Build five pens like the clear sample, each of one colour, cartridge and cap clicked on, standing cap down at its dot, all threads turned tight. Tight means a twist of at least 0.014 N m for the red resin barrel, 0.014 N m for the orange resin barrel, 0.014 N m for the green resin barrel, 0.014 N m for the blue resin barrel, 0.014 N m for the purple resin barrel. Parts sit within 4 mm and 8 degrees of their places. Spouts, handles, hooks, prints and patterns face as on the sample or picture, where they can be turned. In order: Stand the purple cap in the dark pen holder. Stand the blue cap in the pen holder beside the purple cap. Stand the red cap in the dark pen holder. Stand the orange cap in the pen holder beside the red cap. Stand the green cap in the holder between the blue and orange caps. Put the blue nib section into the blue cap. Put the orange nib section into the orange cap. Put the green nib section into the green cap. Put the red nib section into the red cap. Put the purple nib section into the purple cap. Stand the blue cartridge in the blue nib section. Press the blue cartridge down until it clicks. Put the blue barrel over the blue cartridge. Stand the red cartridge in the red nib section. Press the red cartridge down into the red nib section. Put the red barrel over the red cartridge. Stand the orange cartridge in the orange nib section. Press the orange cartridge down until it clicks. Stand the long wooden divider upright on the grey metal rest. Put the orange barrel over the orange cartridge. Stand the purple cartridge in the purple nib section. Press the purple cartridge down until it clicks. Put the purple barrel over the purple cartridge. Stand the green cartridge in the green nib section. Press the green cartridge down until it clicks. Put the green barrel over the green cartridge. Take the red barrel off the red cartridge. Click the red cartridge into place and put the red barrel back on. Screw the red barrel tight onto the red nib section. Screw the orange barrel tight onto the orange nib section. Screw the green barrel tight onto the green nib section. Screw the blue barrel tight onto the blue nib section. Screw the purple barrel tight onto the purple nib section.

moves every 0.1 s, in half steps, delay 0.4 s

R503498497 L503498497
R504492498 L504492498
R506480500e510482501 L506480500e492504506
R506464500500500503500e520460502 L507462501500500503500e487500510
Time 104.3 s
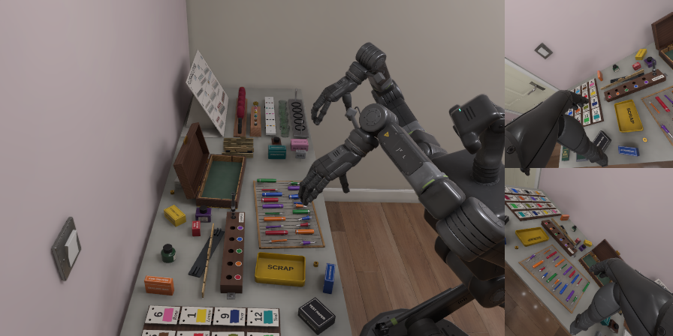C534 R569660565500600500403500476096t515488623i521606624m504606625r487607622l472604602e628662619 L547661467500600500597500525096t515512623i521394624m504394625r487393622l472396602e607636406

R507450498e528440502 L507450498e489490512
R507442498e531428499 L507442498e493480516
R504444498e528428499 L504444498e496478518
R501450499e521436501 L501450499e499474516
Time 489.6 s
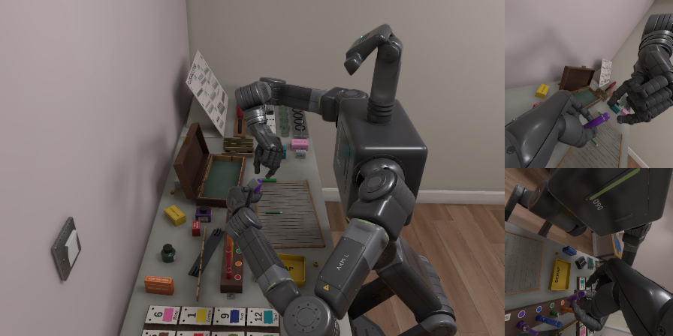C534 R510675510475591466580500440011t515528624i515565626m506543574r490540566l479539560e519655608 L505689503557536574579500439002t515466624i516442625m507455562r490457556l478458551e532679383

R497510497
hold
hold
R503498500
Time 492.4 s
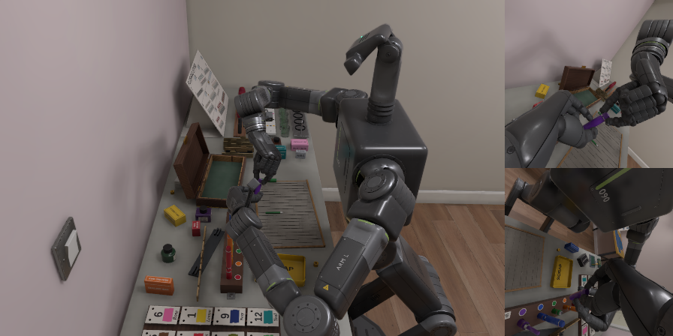C534 R509680508473591467579502439002t515534624i516558625m507544564r490541557l478541552e518657607 L505689503557536574579500439006t515468624i516439626m507455562r490457556l478458551e532679383

L501498499t500501500m500501504l501503504
L498496496m500501507r500502506l500501504
L493494490m500500503r500500504l500501502
L484488479r500500503l500500502
L480484472i499500500m500500502r500500502
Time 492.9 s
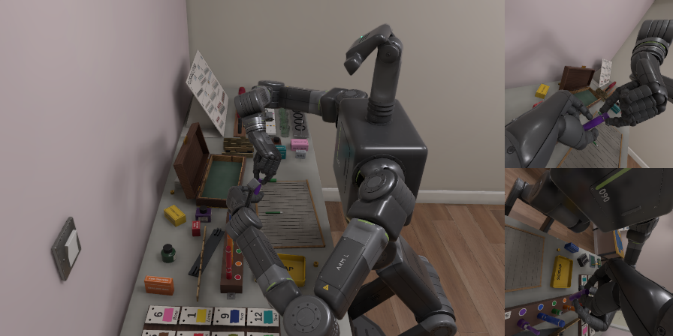C534 R509680508473591467579502439003t515534624i516558625m507545563r490542556l478541551e518657607 L505689503557536574579500439010t515471624i516436626m507456565r490458558l478459552e532679383

L485486478r500500502l501500502
Lr500500502
L501498499m499500502r500500502l501500502
Lm499500502
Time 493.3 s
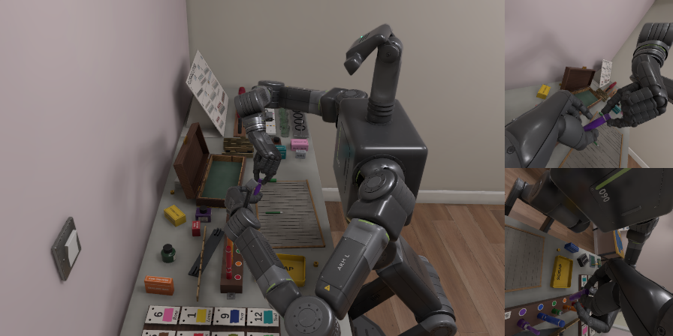C534 R509680508473591467579502439003t515534624i516558625m507545563r490542556l478541551e518657607 L503687500557536574579500439011t515471624i516435626m507456569r490459563l478461556e533678381

Lm500500502l500500502
L493498502m500500502
L477496503499502499500m500500502
R494494503504502498500 L454508514499504499500e468508530
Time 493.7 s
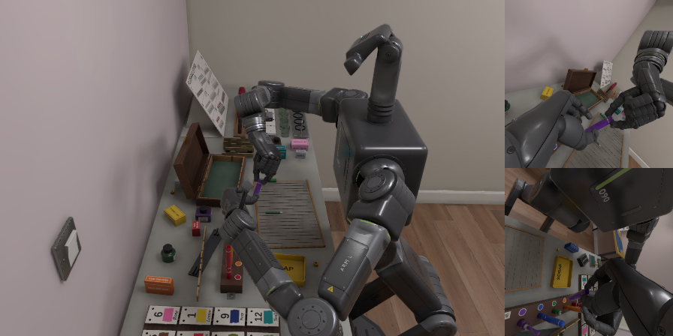C534 R509680508473591467579502439003t515534624i516558625m507545563r490542556l478541551e518657607 L501686498557536574579500439011t515471624i515435626m506457572r490459565l479461558e533678381

R485488510507504493500 L430530533497506497500e449520556
R462490516515508484500 L416552550497508497500e439532580
R435500521526512473500 L412564560496508496500
R417514520533514465500 L414568564496508496500
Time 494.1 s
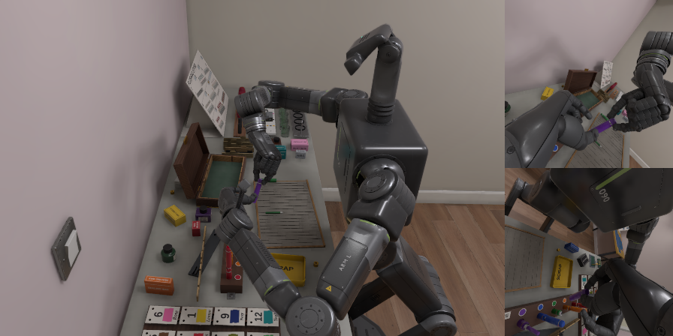C534 R509680508473591468579502439003t515534624i516558625m507545563r490542556l478541551e518657606 L497687499558536573579499438010t515471624i515435626m506457574r490459566l478461559e530679384

R413528519533514465500 L416572564496508499500
R428536514528512474500 L423570562496508499500
R455538509519508483500 L429568559496506499500
R479528505510504493500 L442556549496506499500
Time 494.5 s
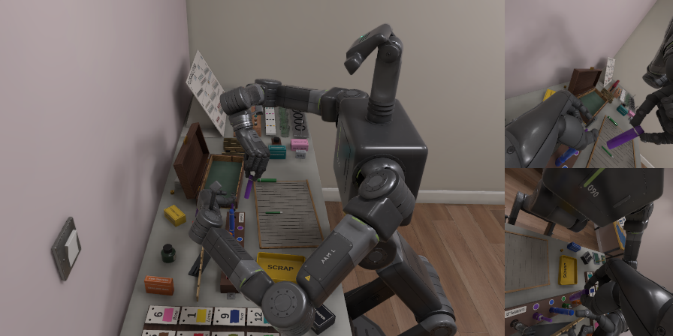C534 R498680512487598484574499433003t515534624i516558625m507545563r490542556l478541551e513654600 L480698510563536569575496434010t515471624i515435626m506457574r490459566l478461559e519685401

R496514502 L458542538
L478522520
R504498498 L492510506
hold
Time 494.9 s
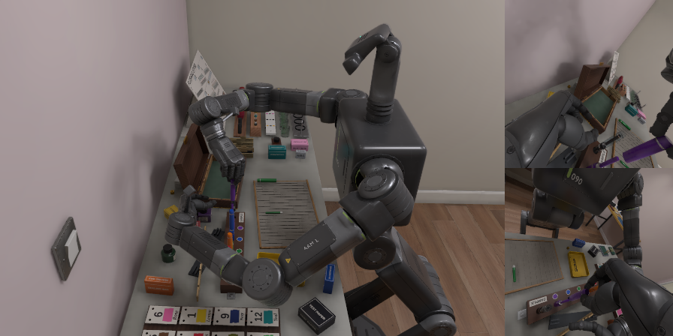C534 R487688515501600499570498429003t515534624i516558625m507545563r490542556l478541551e508655593 L466712521568536564570493429010t515471624i515435626m506457574r490459566l478461559e510689424

L500498497500500500500
hold
hold
hold
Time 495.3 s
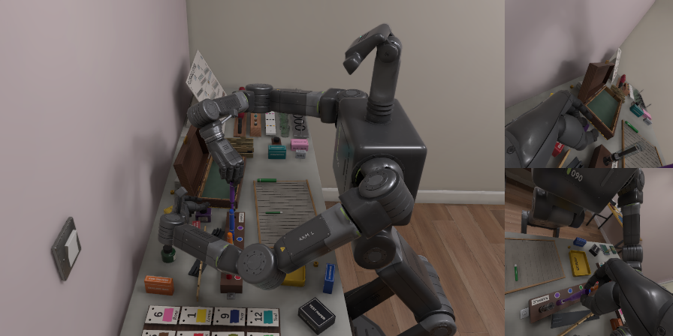C534 R487688515500600499570499429003t515534624i516558625m507545563r490542556l478541551e509655593 L463715524568537564570493429010t515471624i515435626m506457574r490459566l478461559e509689430

L503498500
hold
R503496497
Re499492499
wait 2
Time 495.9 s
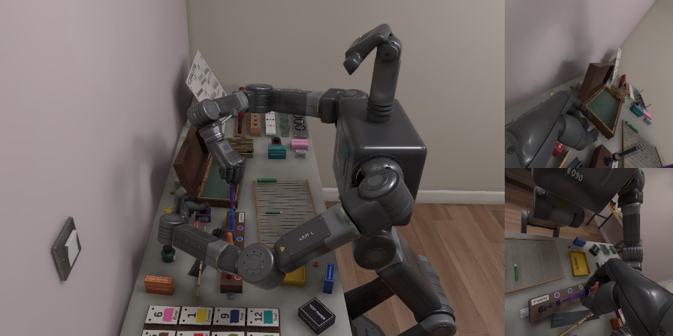C534 R487688515500600499570499429003t515534624i516558625m507545563r490542556l478541551e509655593 L463715524568536563570493429010t515471624i515435626m506457574r490459566l478461559e509689430

hold
R503508500501500499500
R501516499
R501520499
R501520499
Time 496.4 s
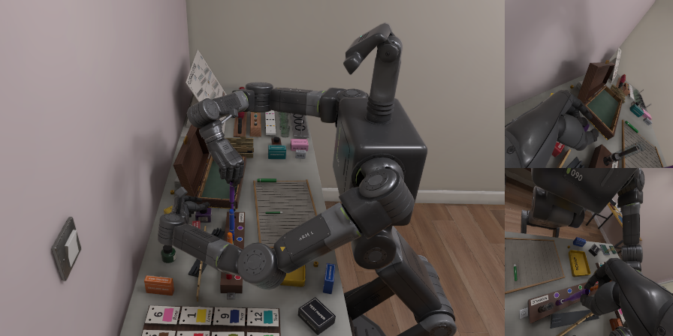C534 R487688515500600499570499429003t515534624i516558625m507545563r490542556l478541551e508654593 L463715524568536563570492429010t515471624i515435626m506457574r490459566l478461559e509688430

R503526500
R503532500
R503536500
R501536499
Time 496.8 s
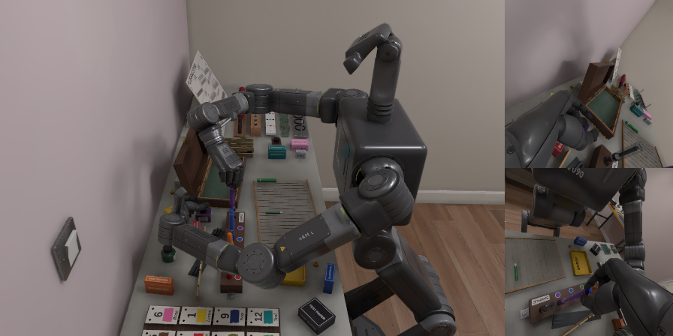C534 R487691515501600499570499429003t515534624i516558625m507545563r490542556l478541551e509656593 L463715524568536563570492429010t515471624i515435626m506457574r490459566l478461559e509688430

R501536499
R503530500
R503524500
R503514500
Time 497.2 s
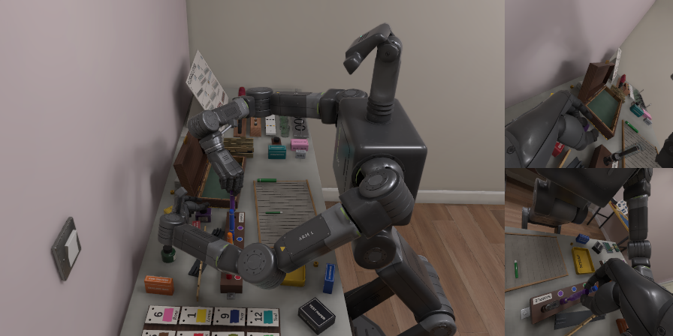C534 R487699515501600499570499429003t515534624i516558625m507545563r490542556l478541551e509660593 L463715524568536563570492429010t515471624i515435626m506457574r490459566l478461559e509688430

R501506499
hold
hold
hold
